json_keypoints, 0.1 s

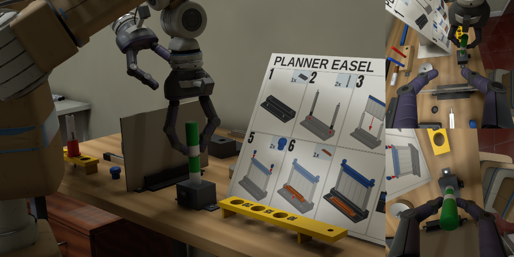R 358 -60 114, 0 0 -100, -100 -7 0, 15, tips 0 -17 145, 0 15 145. L 359 86 222, 27 -66 -70, -95 -32 -6, 40, tips 0 28 146, 0 -28 146. Base. Camera -19 -1131 416, 32 92 -23, 93 -35 -7
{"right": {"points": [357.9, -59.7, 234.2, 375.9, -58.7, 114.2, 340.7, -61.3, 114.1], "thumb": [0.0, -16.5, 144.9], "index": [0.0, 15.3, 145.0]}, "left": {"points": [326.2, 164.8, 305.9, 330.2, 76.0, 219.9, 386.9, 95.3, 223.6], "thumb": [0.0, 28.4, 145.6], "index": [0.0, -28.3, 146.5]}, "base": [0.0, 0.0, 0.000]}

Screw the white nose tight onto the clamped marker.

{"right": {"points": [359.2, -59.9, 232.2, 368.7, -64.8, 112.2, 349.8, -56.3, 112.2], "thumb": [0.0, 16.6, 125.8], "index": [0.0, -31.9, 108.0]}, "left": {"points": [326.5, 164.6, 306.0, 330.3, 75.9, 219.8, 387.2, 95.2, 223.5]}, "base": [0.1, 0.1, 0.000]}
